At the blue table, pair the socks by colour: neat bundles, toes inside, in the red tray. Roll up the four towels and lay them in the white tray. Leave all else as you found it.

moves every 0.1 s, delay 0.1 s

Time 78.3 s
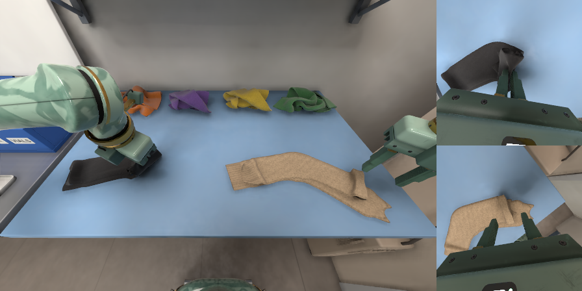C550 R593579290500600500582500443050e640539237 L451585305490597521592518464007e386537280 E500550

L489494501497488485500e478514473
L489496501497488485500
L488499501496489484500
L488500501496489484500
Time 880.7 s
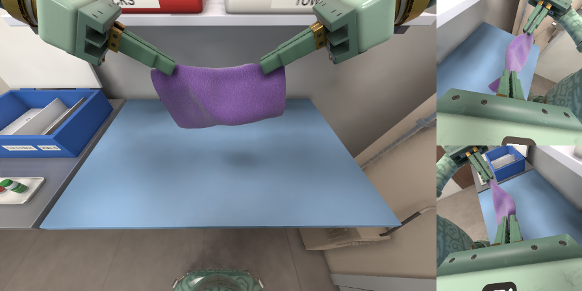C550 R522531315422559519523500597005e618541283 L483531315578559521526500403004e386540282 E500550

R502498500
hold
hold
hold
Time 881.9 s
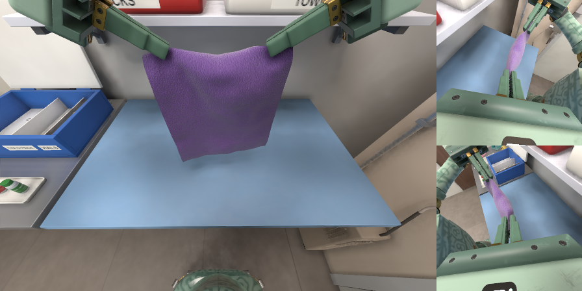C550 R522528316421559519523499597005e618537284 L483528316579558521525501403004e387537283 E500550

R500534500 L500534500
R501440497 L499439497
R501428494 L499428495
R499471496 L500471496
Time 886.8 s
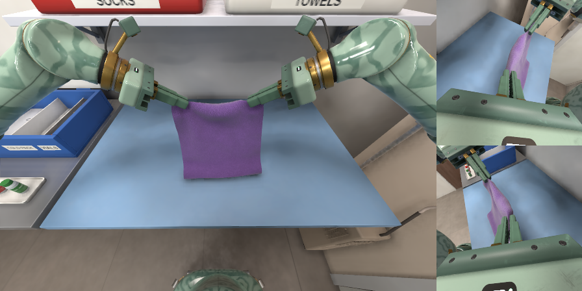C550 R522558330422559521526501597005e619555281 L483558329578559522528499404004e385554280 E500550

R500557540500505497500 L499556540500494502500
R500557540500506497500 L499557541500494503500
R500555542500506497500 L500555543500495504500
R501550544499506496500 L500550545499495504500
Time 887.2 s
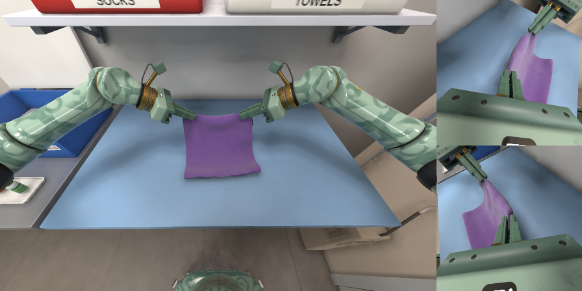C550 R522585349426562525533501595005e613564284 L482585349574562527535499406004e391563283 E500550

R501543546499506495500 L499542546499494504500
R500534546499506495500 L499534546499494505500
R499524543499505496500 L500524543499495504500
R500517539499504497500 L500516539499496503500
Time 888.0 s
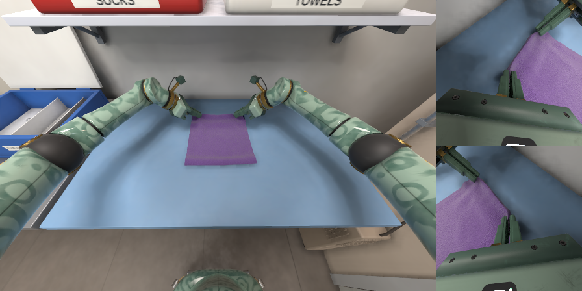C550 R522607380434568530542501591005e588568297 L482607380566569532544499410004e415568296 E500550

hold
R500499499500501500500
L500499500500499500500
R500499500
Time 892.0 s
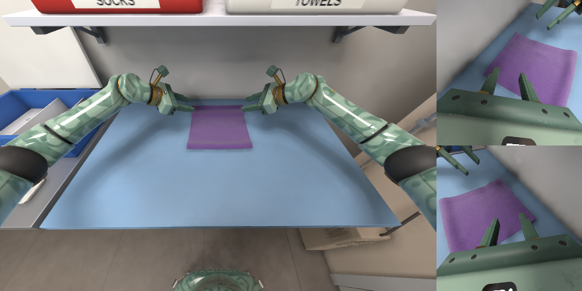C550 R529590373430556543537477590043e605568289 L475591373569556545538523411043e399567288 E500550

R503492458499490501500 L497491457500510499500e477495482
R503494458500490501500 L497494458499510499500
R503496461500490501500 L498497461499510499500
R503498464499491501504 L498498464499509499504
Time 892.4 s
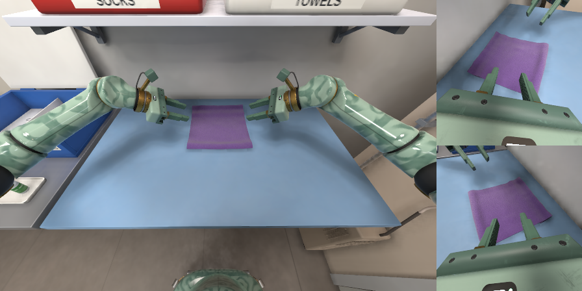C550 R531587356424556533524477594046e615568281 L473587356575556534526523406046e389566280 E500550

R502499469499492501500 L498498469499508500500
R501500474499493501500 L499499474500507500500
R501500485 L500499484
R501500494500498500500
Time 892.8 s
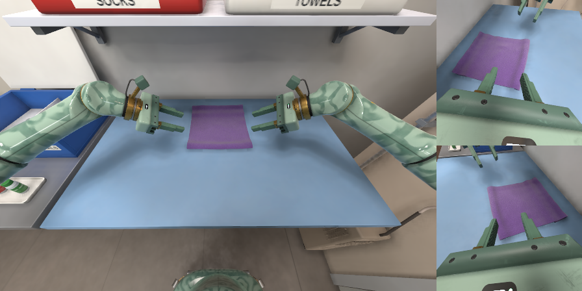C550 R532587343420556524513478597050e620568275 L473587343579556526515522404050e384566274 E500550

hold
hold
hold
R499499499
R498498499499500502500e501497501
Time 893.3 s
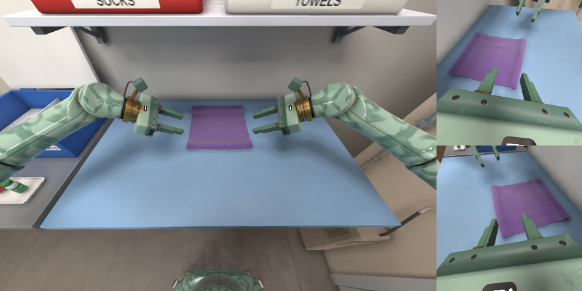C550 R532587342420556522512478597050e621567274 L473587341579556525514522404050e383566273 E500550

R496496498498500504500e501497501
R495493497496501505500e501498500
R493491495495501507500e500499500
R491489495494501509500e501499500
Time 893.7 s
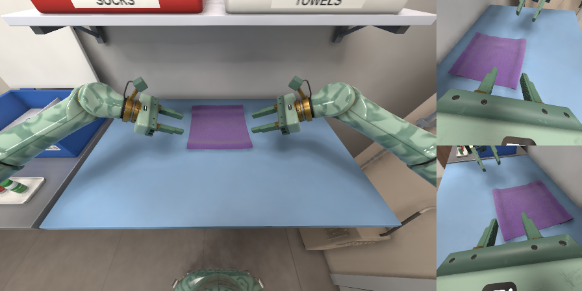C550 R531586341418553521513481597050e621566274 L473586341579556525514522404050e383565273 E500550

R491487495492501511500e501499500
R491484495490502513500e501498500
R490482496489503515500e501498499
R491480497488503516500e501498500
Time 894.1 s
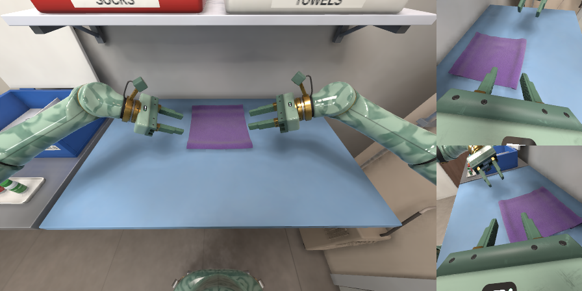C550 R527580339411542517517496598050e621566274 L473586341579556525514522404050e383565273 E500550

R492478500487504517500e501498500
R494477503485506518500e501498499
R496476505483507520500e501498499
R499476508481508520500e501498499
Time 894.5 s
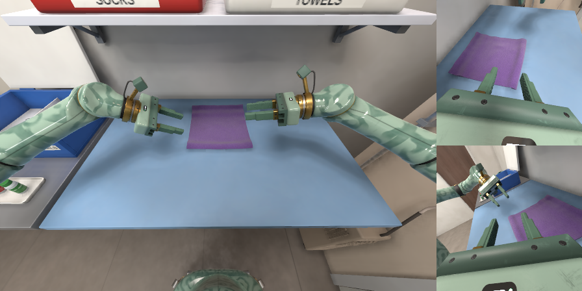C550 R523571339404522517522520595050e622565274 L473586341579556525514522404050e383565273 E500550

R502478513479509520500e501498500
R504480516477510520500e501497500
R507483520475511520500e502497500
R511488523473512520500e502497499
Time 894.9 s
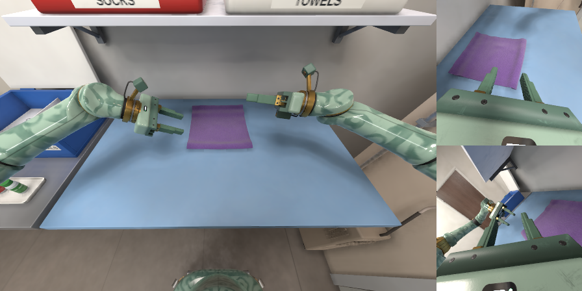C550 R523562345404501527523555581050e622563274 L473587341579556524514522404050e383566273 E500550

R515494526472513520500e502498498
R517500527470514519500e502498498
R519508527468514517500e502498498
R520515526467514516500e502497498
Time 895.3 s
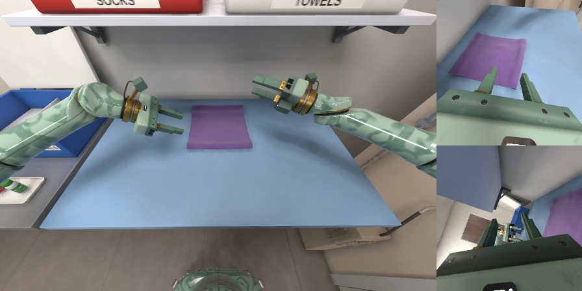C550 R528559354411490544516584552050e623562274 L473586341579556525514522404050e383566273 E500550

R521521524466514516500e502497499
R520528520465514515500e502497499
R519534515464513514500
R518536509464512513500
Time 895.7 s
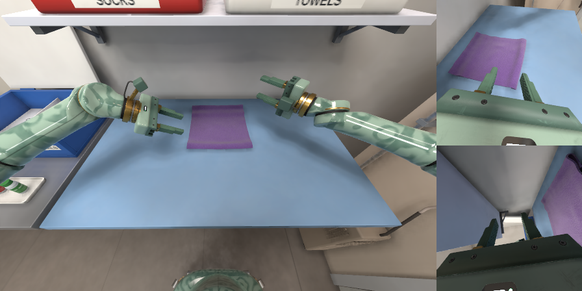C550 R538568366425501566497600496050e624560274 L473586341579556524514522404050e383565273 E500550

R515538504465511511500e501498499
R510538503467510509500e498501503
R503536501470507506500e494503507
R497532499472504505500e492504509
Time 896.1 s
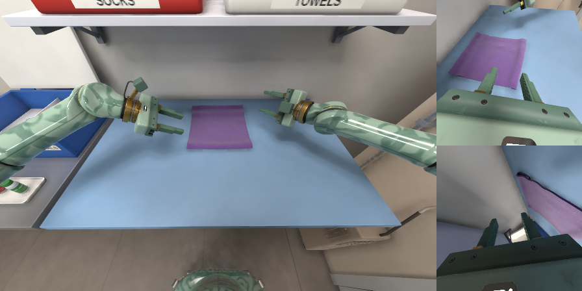C550 R544584369435525571477584450050e624559274 L473586341579556525514522404050e383566273 E500550

R491527493473501505500e491504509
R488524488474499505500e491504509
R484519484476496505500
R482515481478495506500
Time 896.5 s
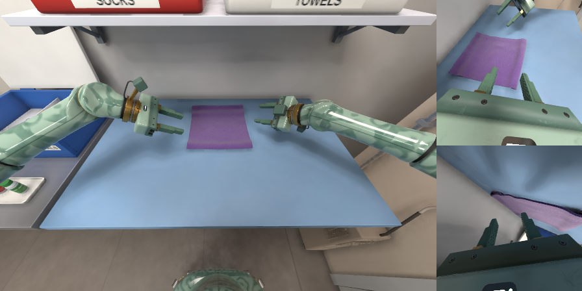C550 R541597367434547559471556422050e620561278 L473586341579556525514522404050e383565273 E500550

R481509480480494507500
R481505479482493508500
R482501479484492508500e493501506
R483497480486492508500e494500506
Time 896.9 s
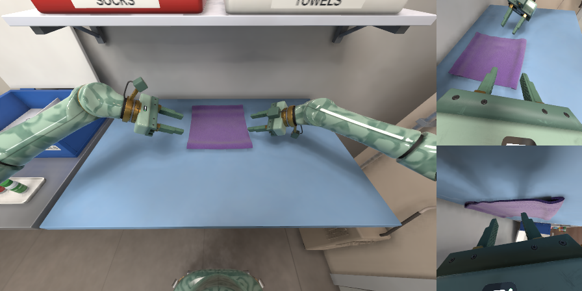C550 R534601360426554540473531409050e617563281 L473586341579556525514522404050e383565273 E500550

R484493482488493508500e494501506
R486494484489493507500e495502505
R488492486491493507500e495502504
R490492488493494506500e495502503
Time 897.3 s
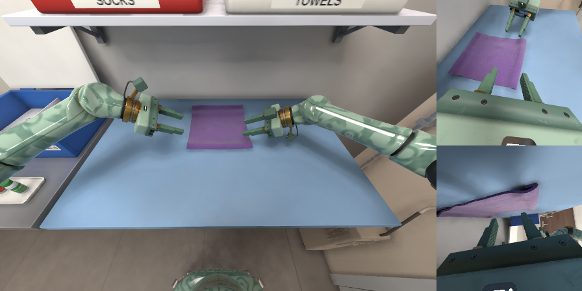C550 R527600352417551521481509402050e615563283 L473586341579556525514522404050e383566273 E500550

R492493490494496505500e496501503
R494494493496497504500
R496496495497498503500
R498497497
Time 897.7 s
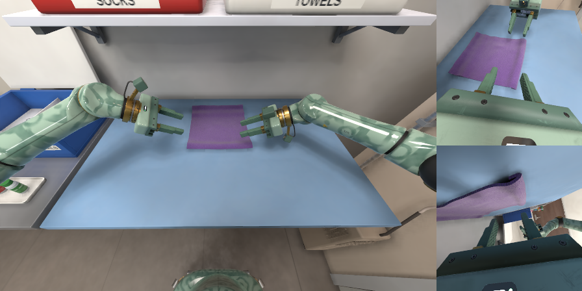C550 R523597347411545509489497401050e613563284 L473586341579556525514522404050e383566273 E500550

R499498498500499501500
hold
hold
hold
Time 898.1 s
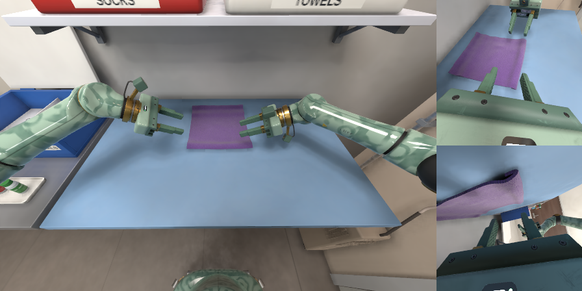C550 R522596346410544507490495401050e613564284 L473586341579556525514522404050e383565273 E500550

L501499499499500499500
L502497498499500497500
L505495498498500496500e500499500
L507492497497500494500e500497501
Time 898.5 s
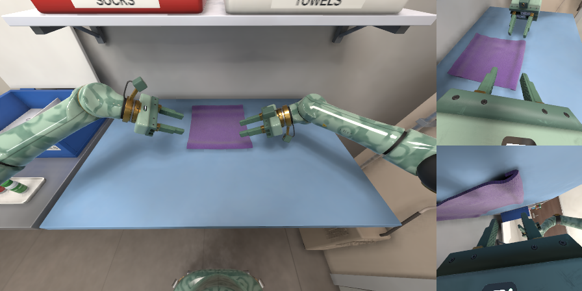C550 R522597346410544507490495401050e613564284 L473586341581554524515521403050e383566273 E500550

L509490496496500492500e500498501
L510488495494500490500e500500501
L511485496493499488500e500500501
L512482497492498486500e501500501
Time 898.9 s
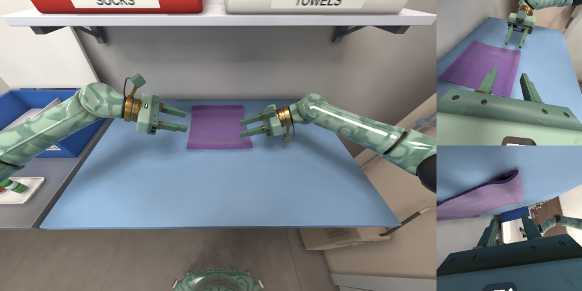C550 R522596346410544507490495401050e613564284 L477581339587545520517511402050e383565274 E500550

L512479497491498484500e501499501
L511477499490497483500e501499501
L510475502488496482500e501499502
L508474504486495481500e501500502
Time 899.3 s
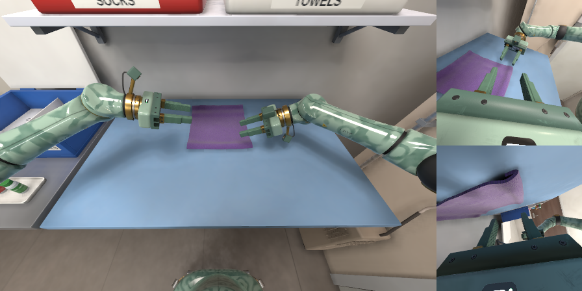C550 R522597346410544507490495401050e613564284 L482573339594527519522493403050e384565274 E500550

L506474507485494480500e501500501
L503475511483492480500e501499501
L501476515481491480500e501499502
L498480519479490480500e501500502
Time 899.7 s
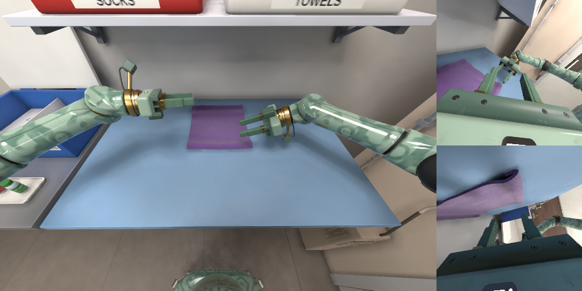C550 R522597346410544507490495401050e613564284 L484562343597505526526463411050e384564275 E500550

L494484523477489480500e501500501
L491489525475488481500e501499501
L489495527474487482500e501499501
L488503528472487483500e501500502
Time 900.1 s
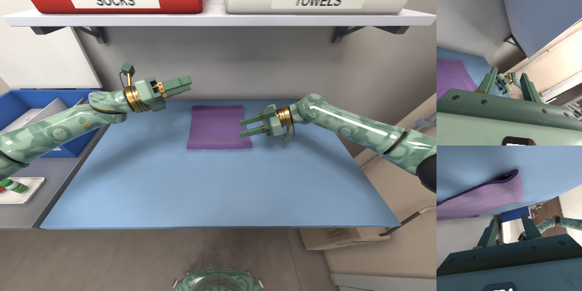C550 R522597346410544507490495401050e613564284 L482557353590490543524429434050e384563276 E500550

L487511527470487485500e501500502
L487518526468487486500e501499502
L487524523467487487500
L487530520467488489500
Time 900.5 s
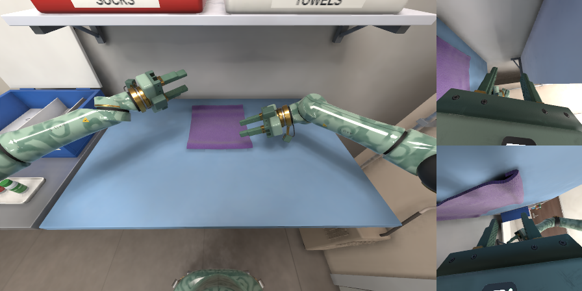C550 R522596346410544507490495401050e613564284 L477561364579494561515406470050e385562277 E500550

L488536516466489490500e502500502
L490537511466490491500e503500503
L492539505466492492500e503501503
L494537500467493492500e503501503
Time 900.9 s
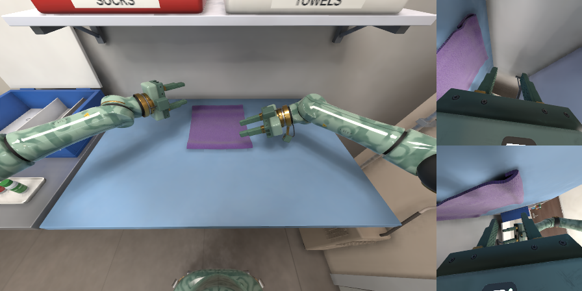C550 R522597346410544507490495401050e613564284 L472576371569515571501402520050e386562278 E500550

L498535495468495493500e504501504
L501531491469497493500e505501504
L505527486470499492500e504501504
L507523483472500492500
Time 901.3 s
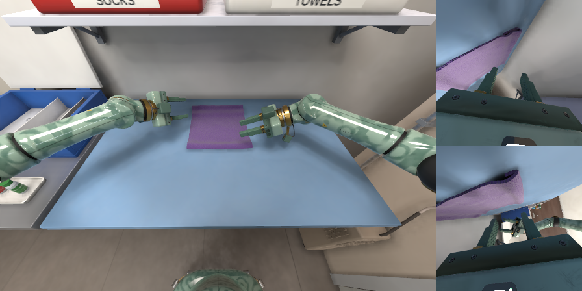C550 R522597346410544507490495401050e613564284 L471593368567542561486426566050e388563280 E500550

L509518481474501492500
L510512480475503491500
L511508478477504491500
L511504479479504491500e504499503
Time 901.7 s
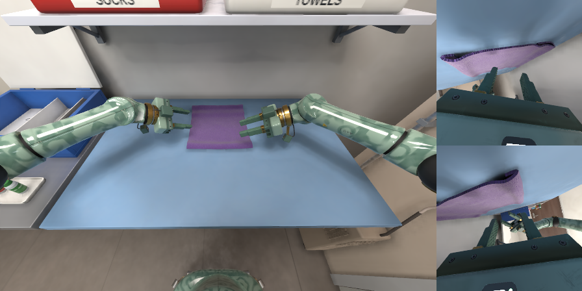C550 R522596346410544507490495401050e613564284 L474599361573552543481455587050e389563281 E500550

L511500480482504491500e503498503
L511497482484504492500e503500503
L510496483486504492500e503501503
L508494486488504493500e503500503
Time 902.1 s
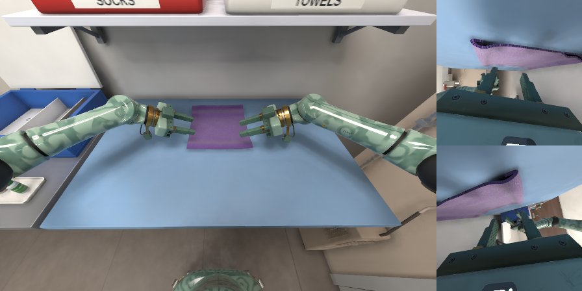C550 R522597346410544507490495401050e613564284 L479600352583551523482486597050e391563282 E500550

L506493488490504493500e503501502
L506494490492503494500e502501502
L505495492494503495500
L503496494495502497500
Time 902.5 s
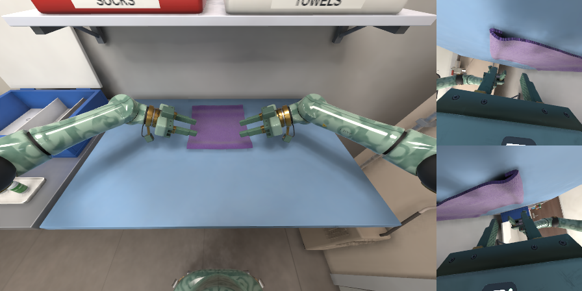C550 R522597346410544507490495401050e613564284 L482598347588546512486501599050e391564283 E500550

L502496497497501498500
L501498498
hold
hold
R500508500500500500506 L500508501500500500506
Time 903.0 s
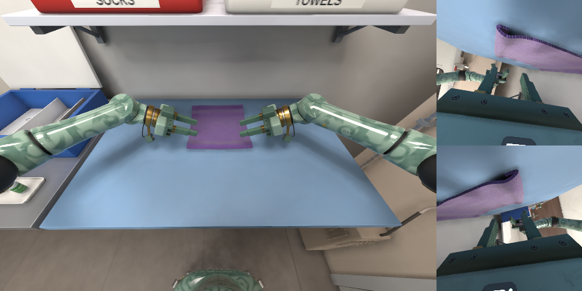C550 R522596346410544507490495401050e613564284 L483597346589544509488505599050e392564283 E500550

R500517501500500499512e494514499 L500517502500500500512
R500521502 L501521502
R500520502 L500520502e507517499
R500518501 L500519501
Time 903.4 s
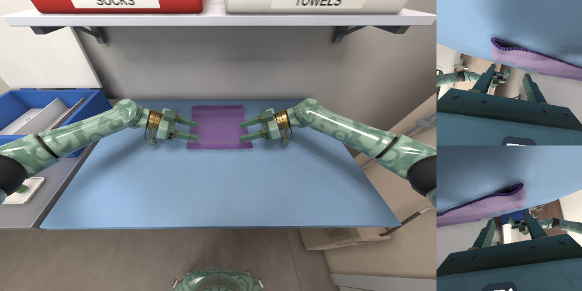C550 R522602347411544507490495401062e611568284 L483603347590544509488505599062e394567283 E500550

R500516500 L500517500
R500508500 L500509500
hold
R500500499
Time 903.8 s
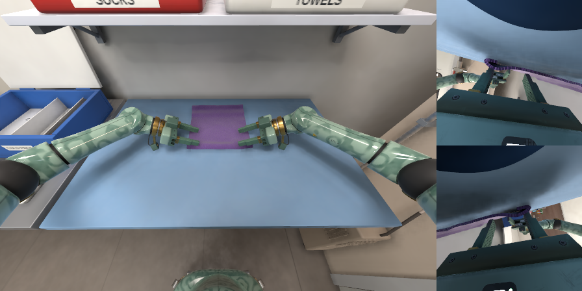C550 R522609347411544507490495401062e609572283 L483609347590544509488505599062e396572283 E500550

hold
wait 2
L500500499
R500501499 L500501499
R500502499
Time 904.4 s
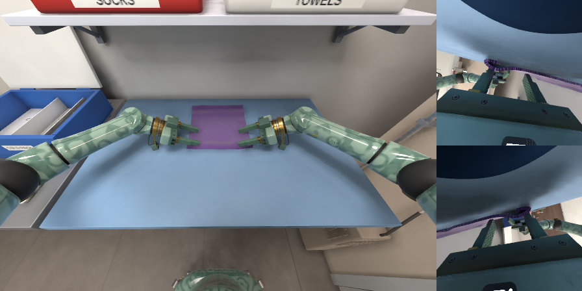C550 R522609347411544507490496401062e609572283 L483609347590544509488505599062e396572283 E500550

L500501500
R500502500 L500502500
hold
hold
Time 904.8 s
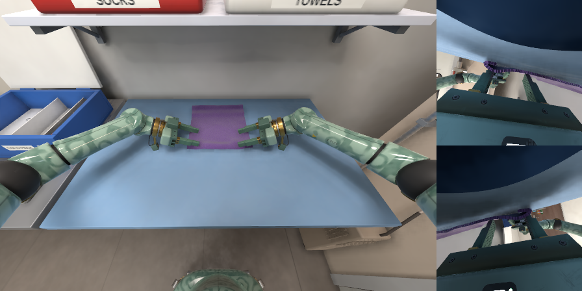C550 R522609347411544507490496401062e609572283 L483610348590544509488505599062e396573283 E500550

L500501500
R500502500499500500493 L500502500500500500493
L500502501
R500502501500500499493 L500502502500500501493
R500503502
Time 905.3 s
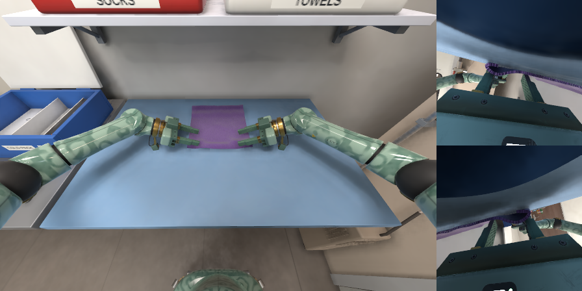C550 R522609347410544507490495401055e609572284 L483610348590543509488505599055e396573283 E500550

R501502503500500499493 L500502502500500500493
R501502503 L499502503
R501503503500500500493 L499502503500500501493
R501502503
